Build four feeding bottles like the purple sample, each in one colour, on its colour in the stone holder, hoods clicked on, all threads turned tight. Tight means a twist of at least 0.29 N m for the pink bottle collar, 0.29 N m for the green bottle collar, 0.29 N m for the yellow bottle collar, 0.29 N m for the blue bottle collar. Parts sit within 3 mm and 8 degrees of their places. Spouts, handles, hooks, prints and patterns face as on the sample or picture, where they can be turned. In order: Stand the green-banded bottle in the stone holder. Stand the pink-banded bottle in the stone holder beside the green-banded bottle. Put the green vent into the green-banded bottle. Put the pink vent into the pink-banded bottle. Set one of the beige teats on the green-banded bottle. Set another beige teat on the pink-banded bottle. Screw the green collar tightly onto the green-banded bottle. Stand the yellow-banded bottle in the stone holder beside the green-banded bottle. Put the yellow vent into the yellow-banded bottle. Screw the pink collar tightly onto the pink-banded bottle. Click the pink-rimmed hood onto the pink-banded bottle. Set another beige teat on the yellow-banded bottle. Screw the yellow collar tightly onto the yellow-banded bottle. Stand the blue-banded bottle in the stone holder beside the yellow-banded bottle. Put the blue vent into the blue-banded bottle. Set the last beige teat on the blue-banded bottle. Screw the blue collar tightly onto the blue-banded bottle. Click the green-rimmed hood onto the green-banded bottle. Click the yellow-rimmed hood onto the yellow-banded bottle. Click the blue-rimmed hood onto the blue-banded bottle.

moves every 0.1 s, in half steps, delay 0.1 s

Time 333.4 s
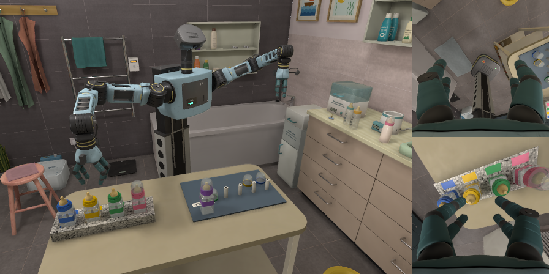C526 R398640451499600500600501504049t518468631i519533631m481533631r481467631e379579525 L606601606500600500478500402112t519566631i519434631m481434631r481566631e580574672

R677488560501396497500
R677488560502396499500
R679488559504394498500
R679488559503394497500
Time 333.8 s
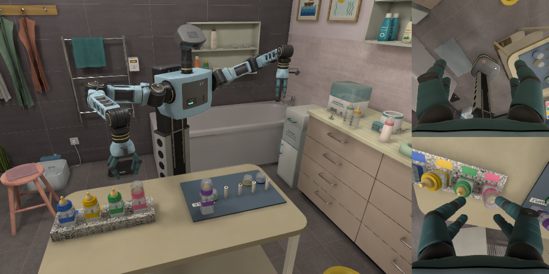C526 R426638460499600499583502556049t518468631i519533631m481533631r481467631e381580522 L606601606500600500478500402112t519566631i519434631m481434631r481566631e580574672

R679488559503394497500
R677488560501396497500
R677488560501396497500
R677486560501396497500e621564412
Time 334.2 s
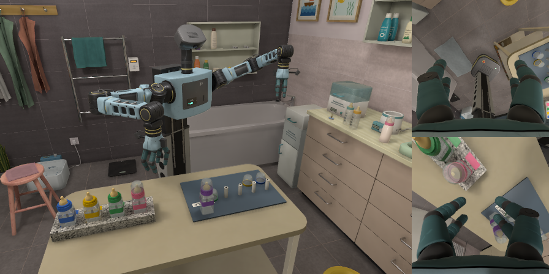C526 R454636468499600500539500592049t518468631i519533631m481533631r481467631e390587510 L606601606500600500478500402112t519566631i519434631m481434631r481566631e580574672

R677488560501398497500
R676490558499398498500
R675500559499398498500
R667518556499402498500
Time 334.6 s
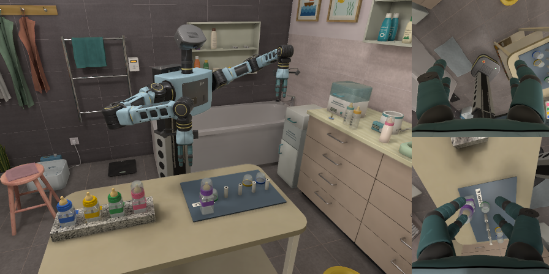C526 R482634477500600500484500599049t518468631i519533631m481533631r481467631e411597496 L606601606500600500478500402112t519566631i519434631m481434631r481566631e580574672

R627564544499426498500
R581612529499452498500
R537646515
R511654506
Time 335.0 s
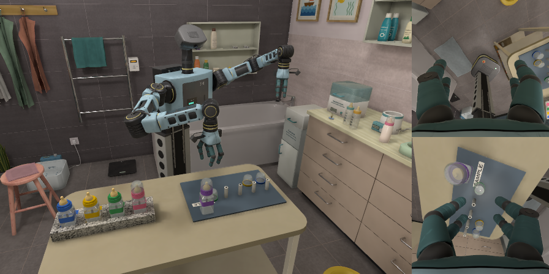C526 R505642484499600500443499582048t518468631i519533631m481533631r481467631e431604492 L607602606500600500478500402112t519566631i519434631m481434631r481566631e580574673

R499640503
R494620500
R494590500
R494564500499500498500
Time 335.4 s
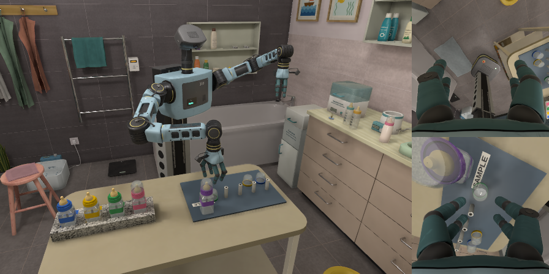C526 R507664485500600500439500580048t518468631i519533631m481533631r481467631e431611494 L606601606500600500478500402112t519566631i519434631m481434631r481566631e580574673

R496536500
hold
hold
hold
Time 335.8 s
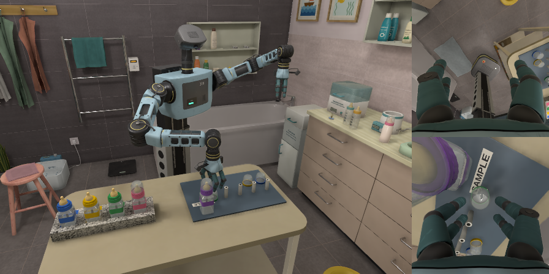C526 R507672484500600500439500579048t518468631i519533631m481533631r481467631e431613495 L606602606500600500478500402112t519566631i519434631m481434631r481566631e580574673

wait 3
R496500500
hold
hold
R497500499
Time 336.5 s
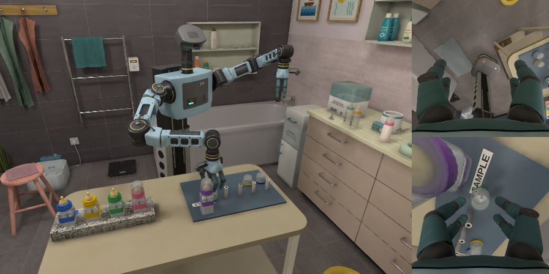C526 R506672484500600500439500580048t518468631i519533631m481533631r481467631e430613495 L606602606500600500478500402112t519566631i519434631m481434631r481566631e580574673

hold
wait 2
R499508503t500501500i500499500m500499500r500501500
R501522502t500504499i500494499m500493499r500506499
R499540503t500501500i500499500m500499500r500501500
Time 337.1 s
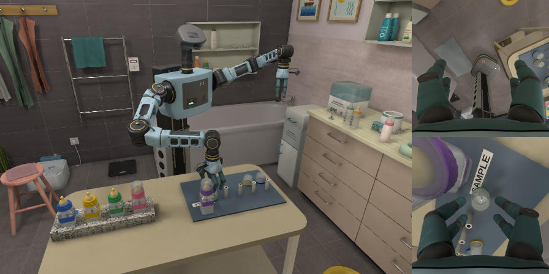C526 R506673484500600500439500580048t518468631i519532631m481532631r481468631e430613495 L606602606500600500478500402112t519566631i519434631m481434631r481566631e580574673

R499554503
R499558503m500502500
R498552501
R498540501
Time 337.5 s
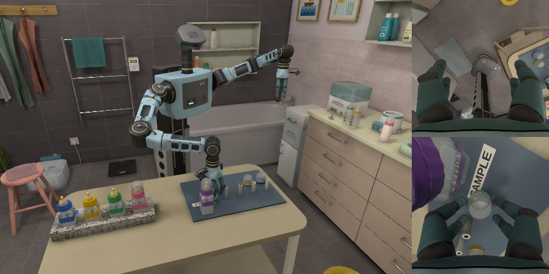C526 R507681484500600500439500580046t518469631i519531631m481531631r481469631e431616495 L606602606500600500478500402112t519566631i519434631m481434631r481566631e580574673

R498528501
R498516501
hold
hold
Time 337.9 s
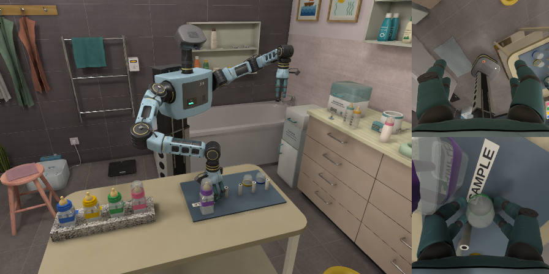C526 R507686484500600500439500580046t518469631i519531631m481531631r481469631e432618496 L606602606500600500478500402112t519566631i519434631m481434631r481566631e580574673

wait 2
Rt500505500i500495500m500495500r500505500
hold
Rt500505500i500495500r500505500
Rt500505500i500495500m500495500r500505500
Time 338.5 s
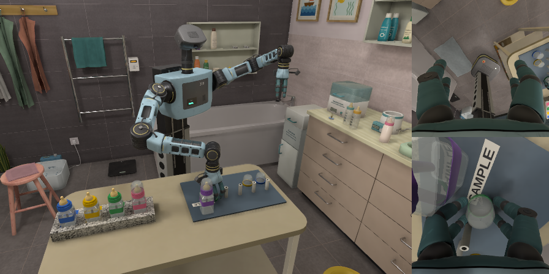C526 R507686484500600500439500580040t518473631i519528631m481529631r481472631e432618496 L606602606500600500478500402112t519566631i519434631m481434631r481566631e580574673

Rt500505500i500495500m500495500r500505500
Rt500505500i500495500m500495500r500505500
Rt500501500i500499500m500499500r500501500
Rt500505498i500491498m500492498r500508498
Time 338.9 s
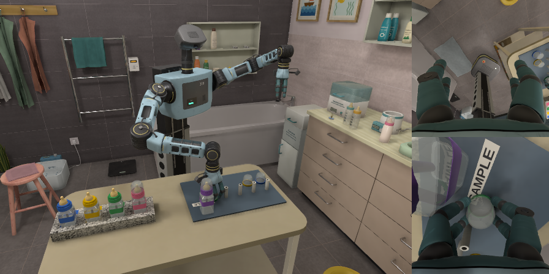C526 R507686484500600500439500580032t518477632i519525631m481525631r481476631e432618496 L606602606500600500478500402112t519566631i519434631m481434631r481566631e580574673

Rt500510496i500483495m500484495r500516495
Rt500513495i500479493m500480493r500520493
R499494503
R499486503t500507498i500486496m500488496r500512496
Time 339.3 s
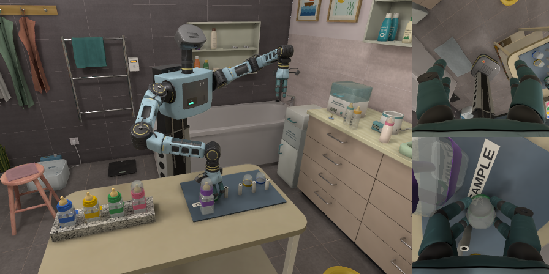C526 R507686484500600500439500580028t519479630i519523631m481523631r481478631e432618496 L606602606500600500478500402112t519566631i519434631m481434631r481566631e580574673

R498472501
R498456501
R498434501
R498410501
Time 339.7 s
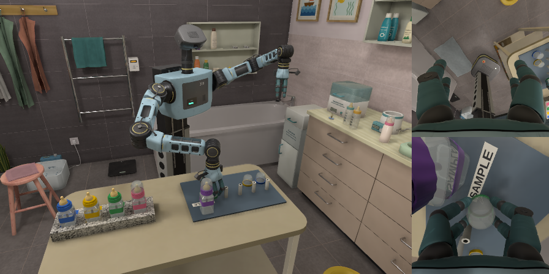C526 R507681484501600500439501579029t519479630i519523631m481523631r481478631e431617496 L606602606500600500478500402112t519566631i519434631m481434631r481566631e580574673

R498384501
R498360501t500509498i500484495m500486496r500514496
R493344499t500510497i500482494m500484495r500516495
R486338497501500502500t500511497i500481493m500482494r500518494
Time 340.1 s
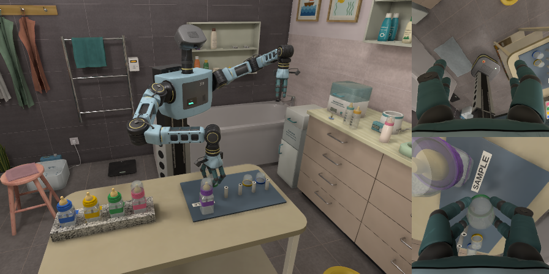C526 R507663484501600500439501580028t519479630i519523631m481523631r481478631e430612494 L606602606500600500478500402112t519566631i519434631m481434631r481566631e580574673

R456358488
R413398474501498502500
R373440460501496502500
R347470451
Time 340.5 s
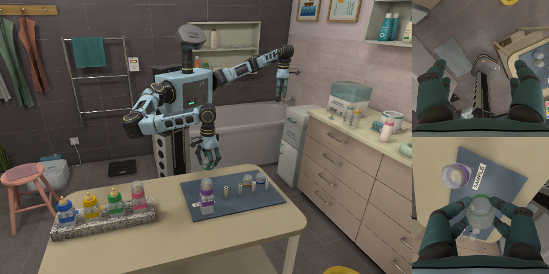C526 R499643482500600500439501579028t519479630i519523631m481522631r481478631e427604493 L607602606500600500478500402112t519566631i519434631m481434631r481566631e580574673

R338488449501494502500
R333496449
R336500450501494502500
R336500450
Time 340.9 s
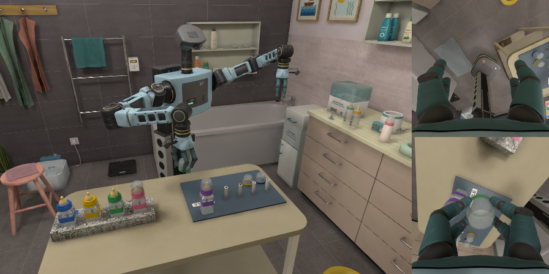C526 R474640474500600500437500578028t519479630i519523631m481522631r481478631e405597499 L606601606500600500478500402112t519566631i519434631m481434631r481566631e580574673

R336500450500494500500t499509497i500484495m500485495r500515495
R336500450t499508498i500486496m500487496r500513496e421444576
R336500450500494500500t500509498i501484495m501485495r501515495
R336502450t500510497i501482494m501483494r501517494
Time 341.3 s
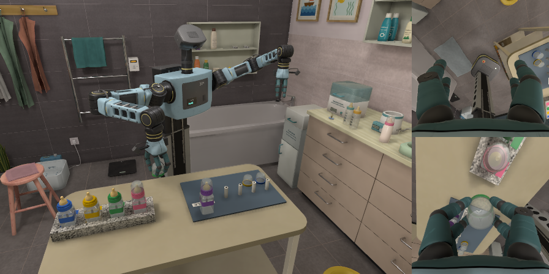C526 R449641466501600500435500576028t518479630i519523631m481522631r481478631e389586511 L606601606500600500478500402112t519566631i519434631m481434631r481566631e580574673

R341504452499496503500t500511497r501518494
R351508454499496503500
R366512461499496503500
R387516467i501481493r501518494
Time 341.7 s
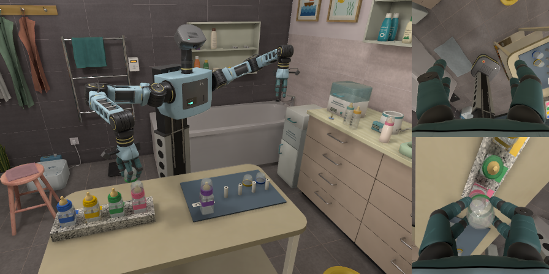C526 R424642458501600501433500574028t519479631i519523631m481522630r481478631e382580521 L606601606500600500478500402112t519566631i519434631m481434631r481566631e580574672

R414520476498496501500
R441524484
R466520491
Rt500509497i501484495m501486495r501515495
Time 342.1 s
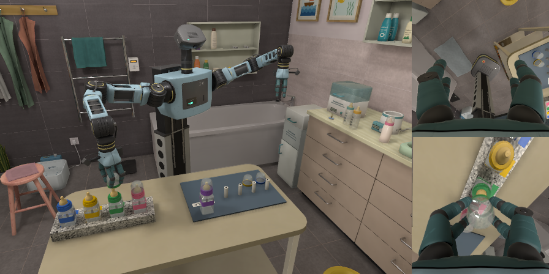C526 R410645454501600500432500573028t519479631i519523631m481522630r481478631e380579524 L606601606500600500478500402112t519566631i519434631m481434631r481566631e580574672

R494506500t500507498i501487496m501489496r501512496
Ri501487496m501489496r501512496
Rt499507498i501487496m501488496r501512496
Ri501487496m501488497r501512496
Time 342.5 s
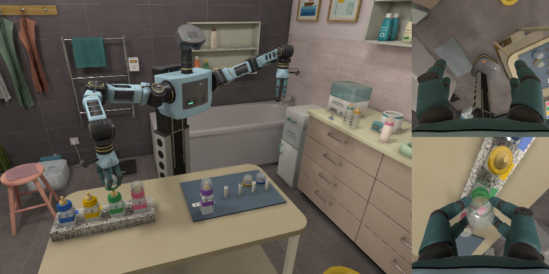C526 R409646453500600500432500573028t519479631i519523631m481522630r481478631e380579524 L606601606500600500478500402112t519566631i519434631m481434631r481566631e580574672

hold
hold
R502498504
hold
R502498504
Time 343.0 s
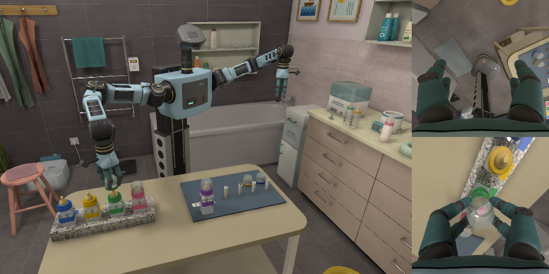C526 R409646453500600500432500573028t518478631i519523631m481523631r481478631e380579524 L606601606500600500478500402112t519566631i519434631m481434631r481566631e580574672

hold
hold
R500510506493500499500e492504512
R499522509483500496500
R497536514474500494500
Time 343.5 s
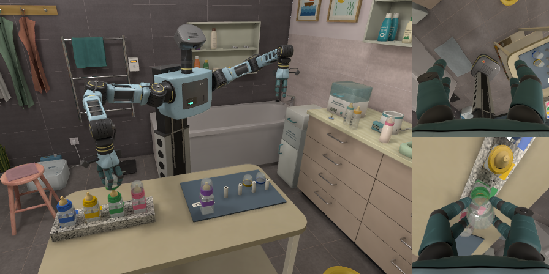C526 R409647454500600499432501573028t518478631i519523631m481523631r481478631e380579524 L606601606500600500478500402112t519566631i519434631m481434631r481566631e580574672

R496542517468500492500
R495540515470500491500t500508498i501486496m501487496r501514496
R497534512475500491500t500510497i501484495m501485495r501516495
R499522507t500511497i501482494m501483494r501517494
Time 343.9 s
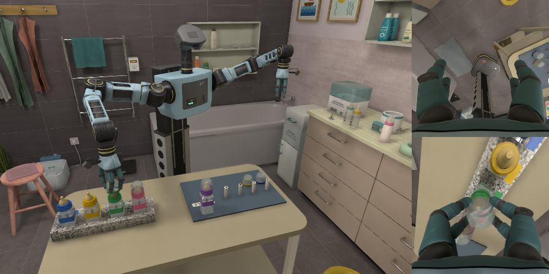C526 R409653455504599484432514572029t518478631i519523631m481523631r481478631e377577531 L606601606500600500478500402112t519566631i519434631m481434631r481566631e580574672

R501510502t500507498i501487496m501488496r501512496
R502502495i501487496m501488496r501512496
R503500488500500500500i501487496m501488496r501512496
R503500486512500503500i501487496m501488496r501513496
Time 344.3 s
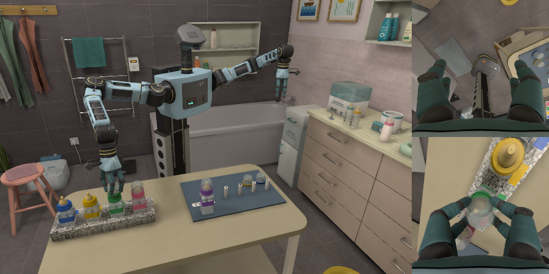C526 R409656455506597478432520571029t519478631i519523631m481523630r481477631e376577533 L606601606500600500478500402112t519566631i519434631m481434631r481566631e580574672

R503502488525500507500
R502504490534500509500
R501506493537500510500
R502508499527500508500i501487496m501488497r501513496
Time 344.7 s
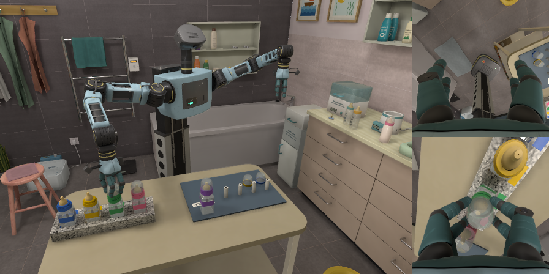C526 R410656453503599488432511572029t519478631i519523631m481523630r481477631e379579527 L606601606500600500478500402112t519566631i519434631m481434631r481566631e580574672

R500510506
R499514507
R498520505t499509498i501485495m501486496r501515496
R499528503t499510497i501483494m501484495r501517495
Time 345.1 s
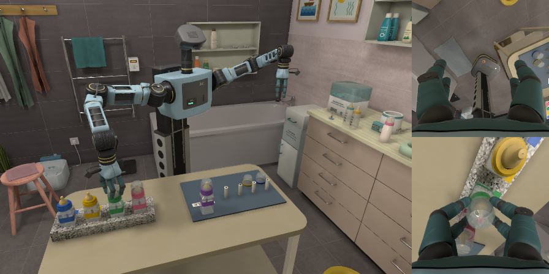C526 R410657453500600500431500573029t519478631i519523631m481523630r481477631e381581521 L606601606500600500478500402112t519566631i519434631m481434631r481566631e580574672

R499538503t499512497i501481494m501482494r501519494
R499538503t500512496i500482494
Rr500518494
hold
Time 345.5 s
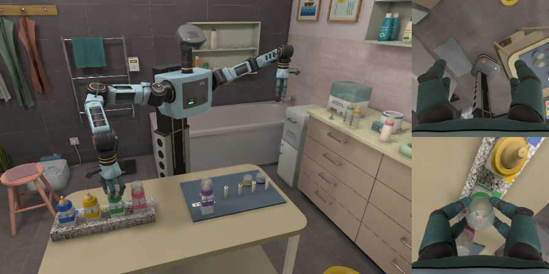C526 R410658454500600499432501573028t519478630i519522630m481522630r481478630e382581521 L606602607500600500478500402112t519566631i519434631m481434631r481566631e580574672

hold
R500518500
R500502500
R500494500
R498488501
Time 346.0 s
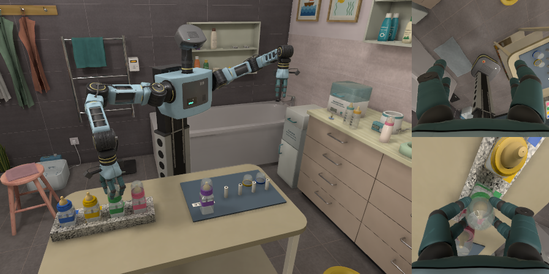C526 R410658454500600499431501573028t519478630i519522630m481521630r481478630e382581521 L606602607500600500478500402112t519566631i519434631m481434631r481566631e580574672

R498488501
R499488503
Rt499507499i500487497m500488497r500512497
hold
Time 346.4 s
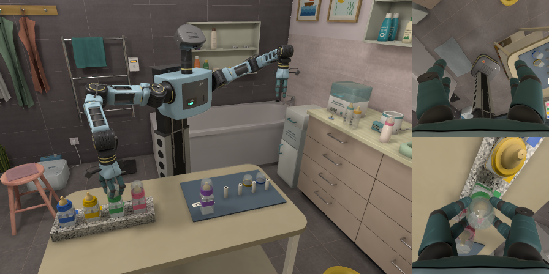C526 R410657453500600500431500573028t519479630i519523630m481522630r481478630e381581522 L606601606500600500478500402112t519566631i519434631m481434631r481566631e580574672

hold
hold
R499506503
R499510503
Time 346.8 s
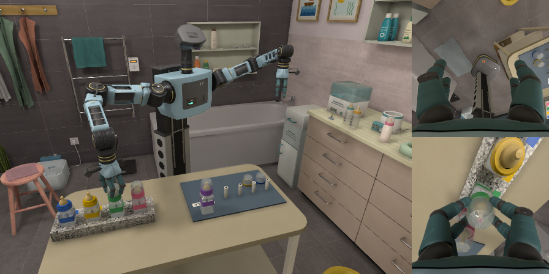C526 R410656453500600500431500573029t519478631i519523631m481522631r481477631e381580522 L606601606500600500478500402112t519566631i519434631m481434631r481566631e580574672

R499510503
hold
hold
Rt500510497i500485495m500486495r500515495
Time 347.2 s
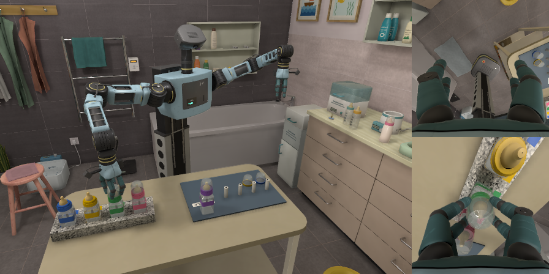C526 R410658454500600500431500573029t519478631i519523631m481522631r481477631e381581521 L606601606500600500478500402112t519566631i519434631m481434631r481566631e580574672

Rt500511496i500483494m500484494r500517494
Rt500512496i500481494m500482494r500519494
Rt500506498i500490497m500491497r500509497
Rt500499500i500501500m500501500r500499500
R498498501t500497500i500502500m500502500r500497500
R500494500t500496500i500504500m500504500r500496500
R499488503t499492500i500507500m500507500r500493500
R499478503t499492500i500508500m500509500r500492500
R499466503t499495500m500506500r500495500
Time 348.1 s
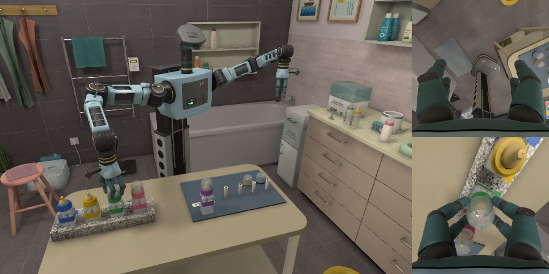C526 R410657453500600500431500573038t519473630i519527631m481526630r481473631e381581521 L606601606500600500478500402112t519566631i519434631m481434631r481566631e580574672

R499452503i500502501m500502501e494504507
R509436507500502500500t500500501r500500501e493502509
R527422513i500499500
R557428526500506500500
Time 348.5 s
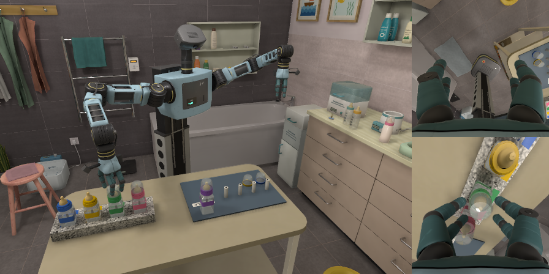C526 R410651454500600500432500573048t518469631i519532631m481532631r481468631e380580523 L606601606500600500478500402112t519566631i519434631m481434631r481566631e580574672

R593450541500510500500
R625480556502512499500
R649508565502514499500
R659526570502516499500
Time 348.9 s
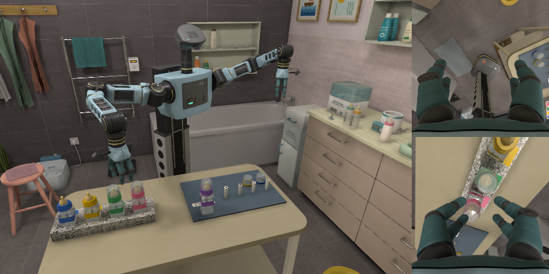C526 R422642458500600499435500576046t518469631i519531631m481531631r481469631e381580523 L606601606500600500478500402112t519566631i519434631m481434631r481566631e580573672

R665538574502516499500
R666542575502516499500
R666542575501516497500
R665542574499516498500
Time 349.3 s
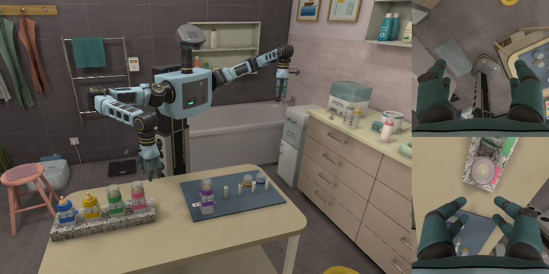C526 R448646469499600500442499581046t518469631i519531631m481531631r481469631e387584514 L606601606500600500478500402112t519566631i519434631m481434631r481566631e580574672

R665542574499516498500
R665542574499516498500
R666542575501516497500e633580435
R665542574501516497500e642572447
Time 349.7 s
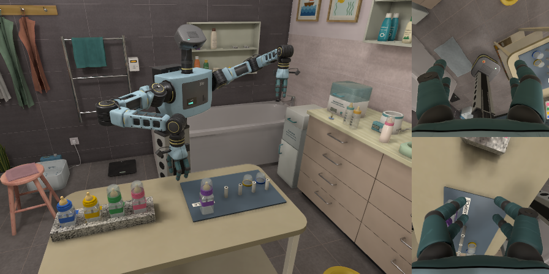C526 R474653480499600500449499586046t518469631i519531631m481531631r481469631e401596502 L606601606500600500478500402112t519566631i519434631m481434631r481566631e580574672

R665540574499516498500e652566460
R665540574499516498500
R665542574499516498500
R665542574499516498500
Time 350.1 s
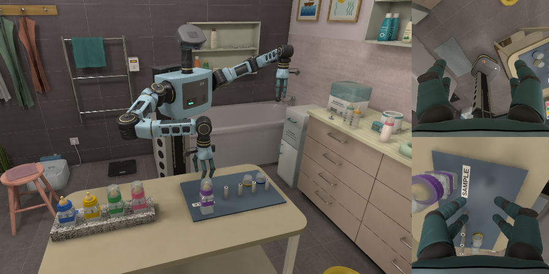C526 R500660491499600500457499590046t518469631i519531631m481531631r481469631e424607494 L606601606500600500478500402112t519566631i519434631m481434631r481566631e580574673

R665542574499516498500
R660542571499516498500
R650542567499514498500
R633540559498514496500
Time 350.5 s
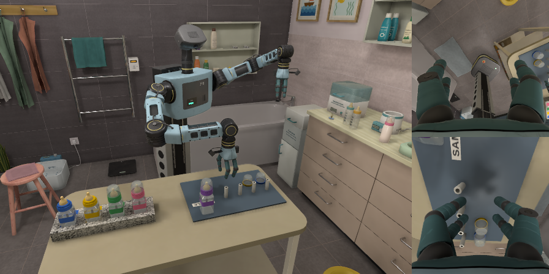C526 R527667502499600501465499594046t518469631i519531631m481531631r481469631e451615496 L606602606500600500478500402112t519566631i519434631m481434631r481566631e580574673

R612536550498512496500
R585532538
R558528525499506498500
R534522514
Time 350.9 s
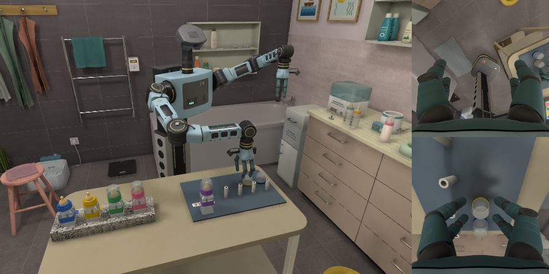C526 R546673511499600501471499596046t518469631i519531631m481531631r481469631e470617505 L606602606500600500478500402112t519566631i519434631m481434631r481566631e580574673

hold
hold
hold
R497500499499500498500
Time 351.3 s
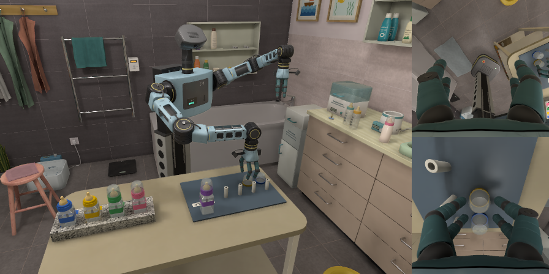C526 R551676513499600501472499596046t518469631i519531631m481531631r481469631e475618508 L606602606500600500478500402112t519566631i519434631m481434631r481566631e580574673

hold
R497500499
R497506497
R497516497499500498500
R497530497
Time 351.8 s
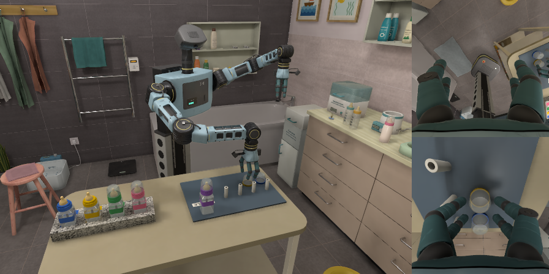C526 R551676513500600500472500596046t518469631i519531631m481531631r481469631e475618508 L606602606500600500478500402112t519566631i519434631m481434631r481566631e580574673

R495542498
R496544500
R496538500
R497528499
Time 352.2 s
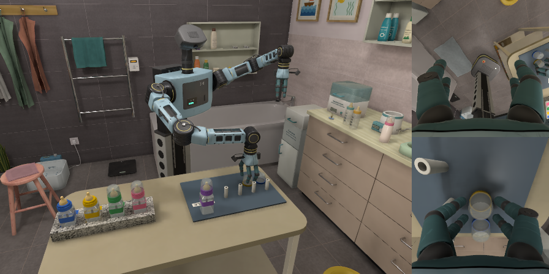C526 R551682512500600500472500596046t518469631i519531631m481531631r481469631e474620509 L606602606500600500478500402112t519566631i519434631m481434631r481566631e580574673

R498520501
R498512501
hold
hold
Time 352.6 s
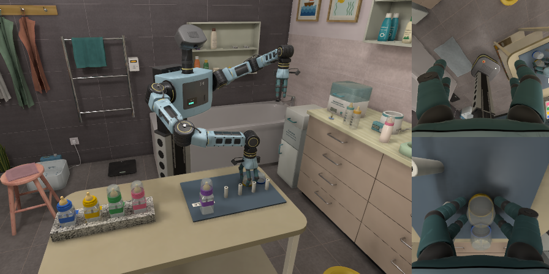C526 R551686512500600500473500596046t518469631i519531631m481531631r481469631e475621509 L606602606500600500478500402112t519566631i519434631m481434631r481566631e580574673

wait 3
R496498500
hold
R493498499
hold
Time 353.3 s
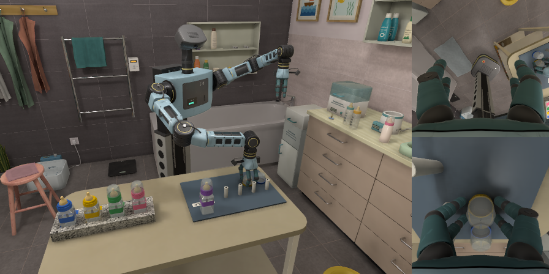C526 R551686512500600500472500596046t518469631i519531631m481531631r481469631e474621509 L606602606500600500478500402112t519566631i519434631m481434631r481566631e580574673

hold
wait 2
Rt500505500i500495500m500495500r500506500
hold
Rt500506500i500495500m500494500r500506500
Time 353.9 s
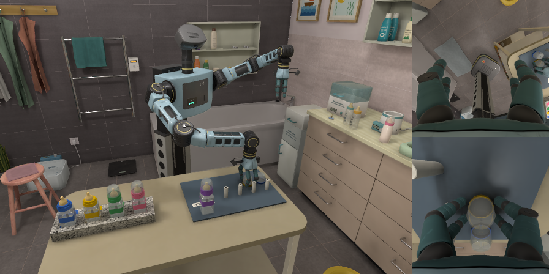C526 R551686512500600500472500596045t518470631i519530631m481530631r481470632e474621509 L606602606500600500478500402112t519566631i519434631m481434631r481566631e580574673

Rt500506500i500495500m500494500r500506500
Rt500506500i500495500m500494500r500506500
Rt500506500i500495500m500499500r500501500
Rt500502499i500499500m500497499r500503499
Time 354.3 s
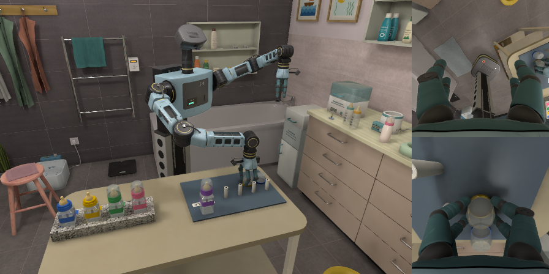C526 R551686512500600500473500596032t518477632i519525631m481526632r481475632e474621509 L606602606500600500478500402112t519566631i519434631m481434631r481566631e580574673

Rt500506498i500492498m500489497r500511497
Rt500509496i500485495m500482494r500517494
Rt500509497m500483495r500516495
R498494501
